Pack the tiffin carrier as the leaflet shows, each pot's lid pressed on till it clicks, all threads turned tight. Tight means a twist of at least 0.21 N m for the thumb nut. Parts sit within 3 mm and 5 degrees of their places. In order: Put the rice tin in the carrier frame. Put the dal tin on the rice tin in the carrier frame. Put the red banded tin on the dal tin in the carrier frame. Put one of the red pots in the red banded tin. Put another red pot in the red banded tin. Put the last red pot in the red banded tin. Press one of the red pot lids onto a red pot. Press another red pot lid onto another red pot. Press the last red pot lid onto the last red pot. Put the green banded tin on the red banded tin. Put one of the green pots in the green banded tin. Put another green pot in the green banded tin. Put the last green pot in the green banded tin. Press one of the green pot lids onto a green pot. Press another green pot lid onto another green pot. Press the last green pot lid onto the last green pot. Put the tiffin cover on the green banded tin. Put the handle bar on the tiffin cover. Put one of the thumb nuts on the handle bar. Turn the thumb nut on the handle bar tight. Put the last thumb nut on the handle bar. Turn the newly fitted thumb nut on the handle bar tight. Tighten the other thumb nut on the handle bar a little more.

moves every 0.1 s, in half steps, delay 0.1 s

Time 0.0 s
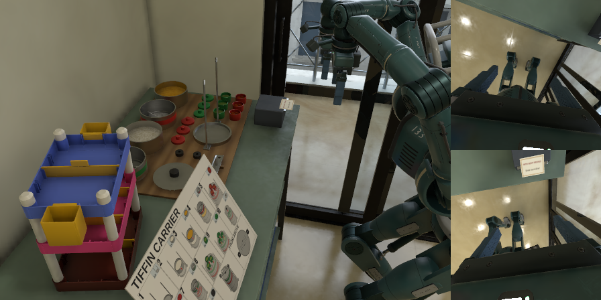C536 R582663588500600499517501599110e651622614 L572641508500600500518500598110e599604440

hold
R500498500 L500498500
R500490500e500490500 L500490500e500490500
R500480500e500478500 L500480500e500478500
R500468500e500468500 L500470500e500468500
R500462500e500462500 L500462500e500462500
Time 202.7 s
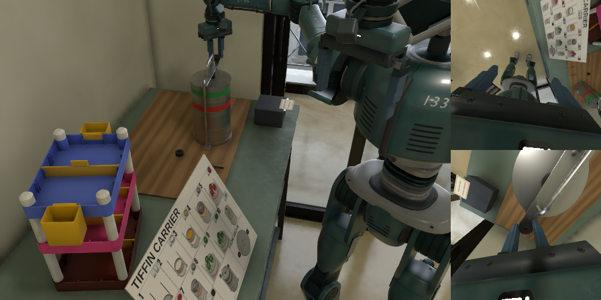C536 R485655598500600500410500456027e554600567 L545582395500600500434500575110e615544373

R500500500502618499500
R500500500503618501500e499490498
R501500502503618501500
R500498500501618502500e499490498
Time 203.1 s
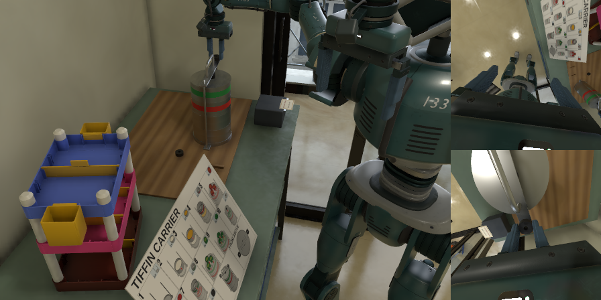C536 R485655598500600500408500539027e554598566 L545582395500600500434500575110e615544373

R501498502501618502500
R501498502501618502500e499490498
R501498502501618502500
R501498502503612501500
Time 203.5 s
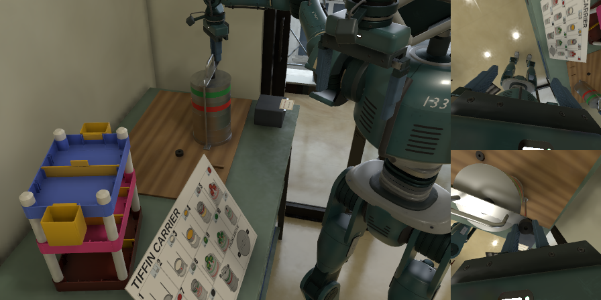C536 R485655598500600500468500595027e554595566 L545582395500600500434500575110e615544373

R501498502503572501500
hold
R501498502500504500500
hold
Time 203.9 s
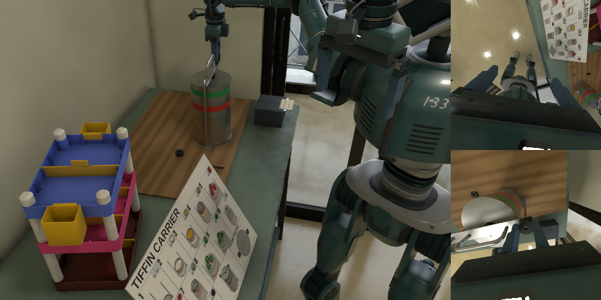C536 R485655598500600500521500598027e553593565 L545582395500600500434500575110e615544373

hold
R501498502500452500508e504512503
R501498502500406500500
R500498500499382498500
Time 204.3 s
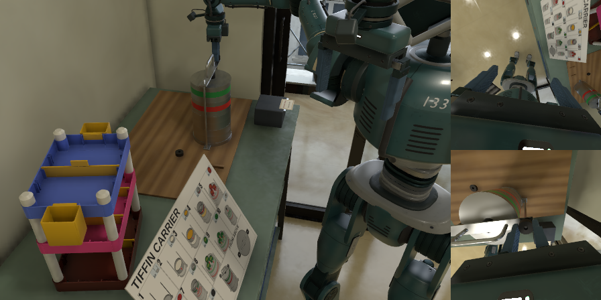C536 R485655598500600500500500600027e553594565 L545582395500600500434500575110e615544373

R500500500499380498500e502514504
R500500500499382498500
R500500500499382498500
R499500498499382498500e501512502
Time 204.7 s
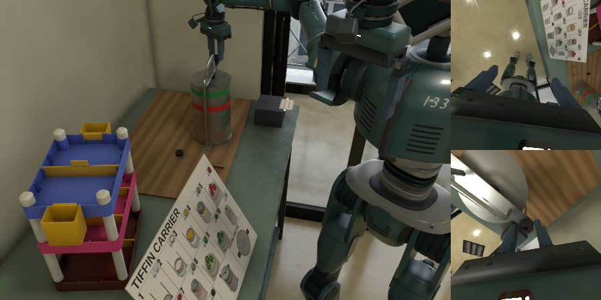C536 R485655598500600500424500566035e554596566 L545582395500600500434500575110e615544373

R499500498497382499500
R499502498497382499500e504518503
R500500500500382500500
R500500500500382500500
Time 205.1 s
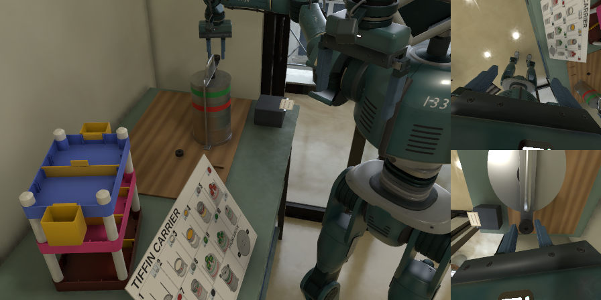C536 R485655598500600500401500486035e554599567 L545582395500600500434500575110e615544373

R500500500499382498500
R500500500499382498500e496510502
R500500500499382498500
R500500500497382499500
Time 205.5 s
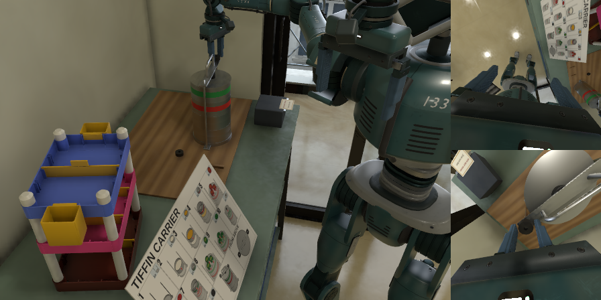C536 R485655598500600500445500416035e554600567 L545582395500600500434500575110e615544373

R500500500497382499500e503512501
R500502500498382501500
R500502500500382500500
R501500502499382498500
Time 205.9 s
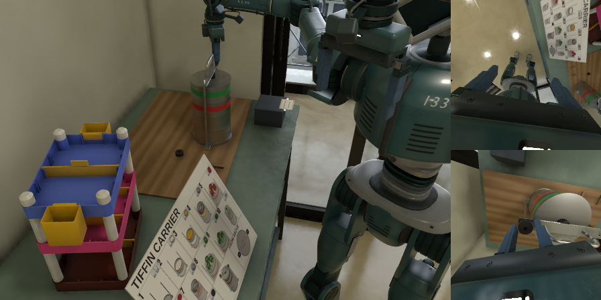C536 R485655598500600500527500404035e554603567 L545582395500600500434500575110e615544373

R500498500499382498500e500510500
R499500498499382498500
R500502500499382498500
R500500500499382498500
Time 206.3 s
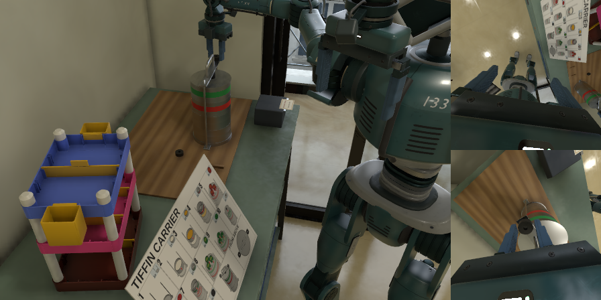C536 R485655598500600500590500457035e554604567 L545582395500600500434500575110e615544373

R500500500497384499500e498506501
R500500500497382499500
R500500500497382499500
R500500500499382498500e500506500
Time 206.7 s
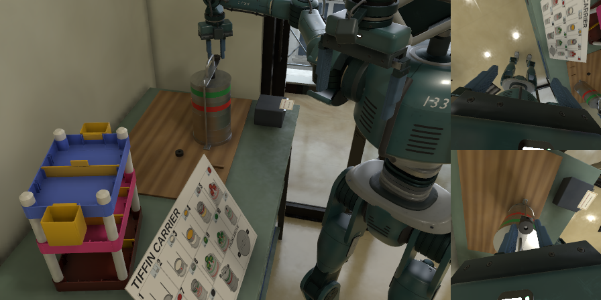C536 R485655598500600500592500539035e554604567 L545582395500600500434500575110e615544373

R500500500500390500500
R500500500500428500500
hold
hold
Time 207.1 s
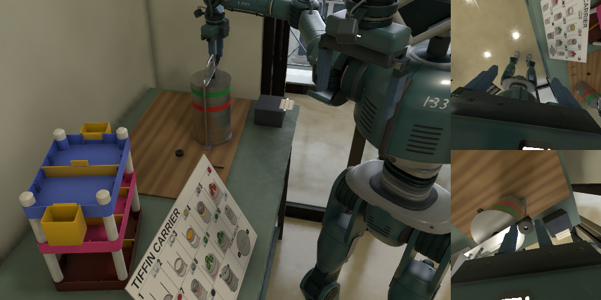C536 R485655598500600500551500586035e555605567 L545582395500600500434500575110e615544373

hold
R500500500500548500490
R500500500500594500500e496502500
R500500500501616502500
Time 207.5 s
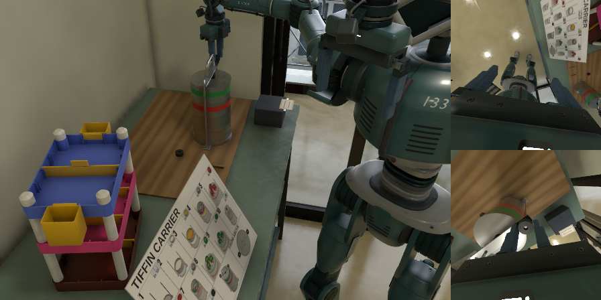C536 R485655598500600500568500573030e555604567 L545582395500600500434500575110e615544373

R500500500501618502500
R500500500503618501500e498496501
R500500500503618501500
R500500500501618502500
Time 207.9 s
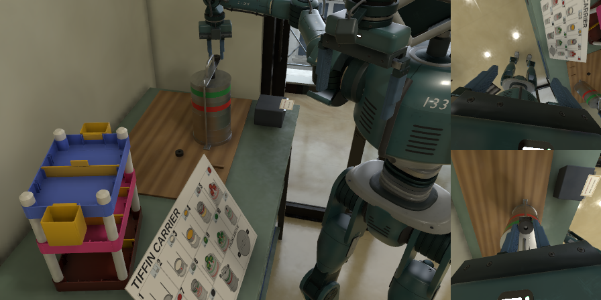C536 R485655598500600500600500497029e554604567 L545582395500600500434500575110e615545374

R501500502501618502500e500496500
R501500502501618502500
R501500502503618501500
R501500502503618501500e500498500
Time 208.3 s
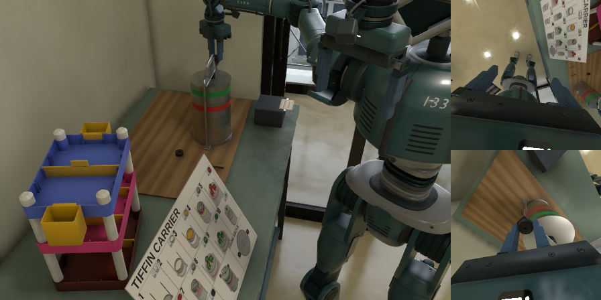C536 R485655598500600499564499423029e554603567 L545582395500600500434500575110e615544373

R503500501503618501500
R502500499503616501500
R502500499503616501500e500492500
R502500499503618501500
